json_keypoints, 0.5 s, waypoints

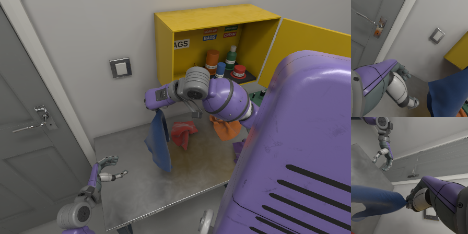R 581 -19 372, 60 -12 -79, 20 98 0, 0, tips 13 45 124, 22 48 125, 3 51 126, -12 47 122. L 521 161 174, 28 -88 -38, -95 -30 0, 60, tips 15 -9 124, 21 -84 125, 4 -84 125, -13 -85 121. Base. Camera 89 118 824, 65 -28 -70, -38 -92 2
{"right": {"points": [508.3, -4.6, 467.1, 578.6, -28.8, 372.3, 582.6, -9.2, 372.4], "thumb": [12.7, 45.1, 123.6], "index": [21.7, 48.3, 125.0], "middle": [3.1, 50.6, 126.4], "ring": [-12.5, 46.6, 121.9]}, "left": {"points": [487.8, 267.4, 219.3, 483.1, 149.3, 174.0, 559.4, 173.5, 173.8], "thumb": [15.2, -9.4, 124.2], "index": [20.9, -84.3, 125.3], "middle": [3.8, -84.4, 125.0], "ring": [-12.6, -84.8, 121.3]}, "base": [0.0, 0.0, 0.000]}

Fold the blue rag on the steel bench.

{"right": {"points": [495.2, -39.2, 465.8, 569.9, -40.5, 371.4, 567.6, -20.7, 371.4], "thumb": [20.7, 82.0, 101.3], "index": [17.7, 25.2, 112.1], "middle": [4.9, 36.6, 118.6]}, "left": {"points": [511.0, 270.2, 216.7, 486.3, 153.4, 175.0, 565.8, 164.2, 174.8], "thumb": [15.3, -9.2, 124.2], "index": [20.9, -84.5, 125.3], "middle": [3.9, -84.8, 124.9], "ring": [-12.6, -85.0, 121.3]}}
